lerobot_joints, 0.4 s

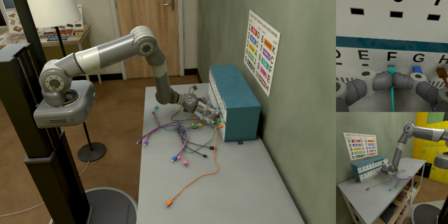R joints -11 70 20 100 49 -78 87, 762 225 73, 94 -3 -35, -2 -100 3, 0, tips 0 -11 158, 30 104 172, 0 9 160, -30 104 171. Torso joints 890. Base. Camera 509 -1015 893, 0 83 -55, 100 -4 -5
{"j1.pos": -10.6, "j2.pos": 69.7, "j3.pos": 20.0, "j4.pos": 99.8, "j5.pos": 48.9, "j6.pos": -78.4, "j7.pos": 86.9, "grip.pos": 0, "thumb_x.pos": 0.0, "thumb_y.pos": -11.2, "thumb_z.pos": 157.8, "index_x.pos": 30.3, "index_y.pos": 104.1, "index_z.pos": 171.7, "middle_x.pos": 0.0, "middle_y.pos": 9.3, "middle_z.pos": 160.5, "ring_x.pos": -30.3, "ring_y.pos": 104.3, "ring_z.pos": 171.2, "t1.pos": 889.7, "forward.pos": 0.0, "left.pos": 0.0, "turn_left.pos": 0.0}

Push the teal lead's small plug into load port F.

{"j1.pos": -10.4, "j2.pos": 70.2, "j3.pos": 19.7, "j4.pos": 97.8, "j5.pos": 48.0, "j6.pos": -76.7, "j7.pos": 85.9, "grip.pos": 0, "thumb_x.pos": 0.0, "thumb_y.pos": -7.9, "thumb_z.pos": 156.7, "index_x.pos": 30.3, "index_y.pos": 108.1, "index_z.pos": 169.7, "middle_x.pos": 0.0, "middle_y.pos": 3.3, "middle_z.pos": 158.3, "ring_x.pos": -30.3, "ring_y.pos": 108.3, "ring_z.pos": 169.3, "t1.pos": 889.7, "forward.pos": 0.1, "left.pos": 0.0, "turn_left.pos": 0.0}
